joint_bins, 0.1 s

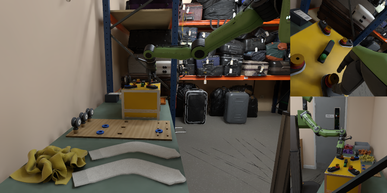R joints 35 48 47 -91 85, 427 -678 240, -1 1 -100, -45 -89 0, 20, tips 12 21 124, 15 67 125, 7 44 74, -10 40 66. Torso joints 890. Base. Camera 819 463 391, -29 -93 -20, -95 30 0

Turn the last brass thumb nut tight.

130 128 123 135 125 18 128 128 128 128 128 128 128 128 128 128 128 128 128 128 128 128
